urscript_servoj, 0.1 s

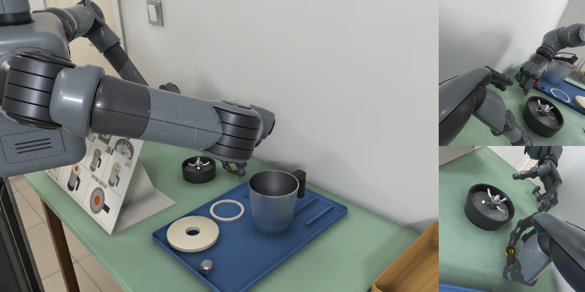R joints 67 28 -83 84 97 -42 -39, 510 98 12, 0 0 -100, -13 99 0, 7, tips 17 29 108, 25 60 109, 6 45 65, -13 41 58. L joints 56 84 -112 98 28 46 92, 455 246 67, -27 -79 -55, -92 38 -9, 96, tips 17 13 122, 29 -106 123, 6 -107 125, -13 -40 67. Torso joints 675. Base. Camera 140 -845 618, 29 84 -45, 94 -35 -4
servoj([1.1767, 0.4919, -1.4511, 1.4721, 1.6843, -0.7390, -0.6855]) # right
rq_move(235) # right
set_thumb([0.017, 0.029, 0.108]) # right
set_index([0.025, 0.060, 0.109]) # right
set_middle([0.006, 0.045, 0.065]) # right
set_ring([-0.013, 0.041, 0.058]) # right
servoj([0.9829, 1.4721, -1.9568, 1.7064, 0.4858, 0.8089, 1.6006]) # left
rq_move(0) # left
set_thumb([0.017, 0.013, 0.122]) # left
set_index([0.029, -0.106, 0.123]) # left
set_middle([0.006, -0.107, 0.125]) # left
set_ring([-0.013, -0.040, 0.067]) # left
set_torso([0.675])
set_base([0.000, 0.000, 0.0000])

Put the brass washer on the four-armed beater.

servoj([1.1862, 0.5031, -1.4451, 1.4904, 1.6843, -0.7475, -0.6722]) # right
rq_move(255) # right
set_thumb([0.018, 0.032, 0.106]) # right
set_index([0.025, 0.057, 0.107]) # right
set_index([0.029, -0.106, 0.124]) # left
set_base([0.000, 0.000, -0.0001])
